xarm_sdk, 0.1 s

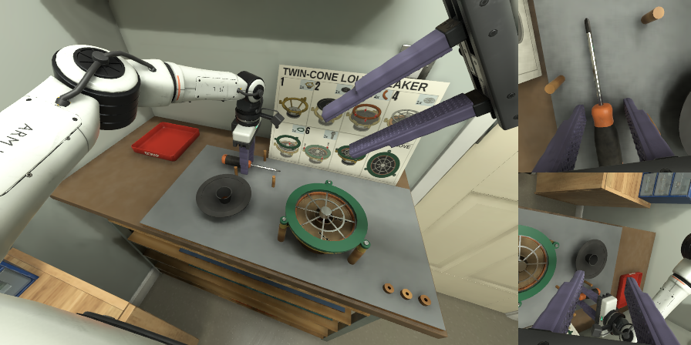R 389 -31 336, 3 71 -70, 3 70 71, 55. L 613 187 25, 0 6 -100, -100 0 0, 52. Base. Head 15 45. Camera 148 21 477, 68 18 -71, 26 -97 0
right.set_servo_cartesian([389.3, -30.8, 336.0, 134.8, -0.2, 177.7])
right.set_gripper_position(367)
left.set_servo_cartesian([612.6, 187.5, 25.1, 179.9, 3.4, -89.8])
left.set_gripper_position(344)
base.move(0.0, 0.0, 0.0)
head.move(15.1, 45.0)

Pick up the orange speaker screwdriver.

left.set_servo_cartesian([612.7, 187.5, 24.8, 179.9, 3.4, -89.7])
left.set_gripper_position(78)
